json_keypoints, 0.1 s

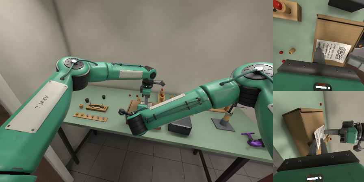R 594 69 120, 88 -2 -48, 48 -1 88, 14. L 704 66 108, 1 1 -100, -100 3 -1, 0. Base. Camera 133 29 532, 85 16 -51, 19 -98 1
{"right": {"points": [488.4, 71.9, 177.5, 585.7, 69.5, 105.1, 602.0, 69.2, 135.1]}, "left": {"points": [703.3, 64.8, 228.1, 694.3, 65.9, 108.0, 714.3, 65.3, 108.2]}, "base": [0.0, 0.0, 0.000]}

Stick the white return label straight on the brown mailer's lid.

{"right": {"points": [457.8, 74.1, 169.5, 558.6, 71.0, 102.2, 573.3, 70.5, 133.0]}, "left": {"points": [703.9, 64.3, 225.9, 695.0, 65.4, 105.8, 714.9, 64.8, 106.0]}, "base": [0.0, 0.1, 0.000]}
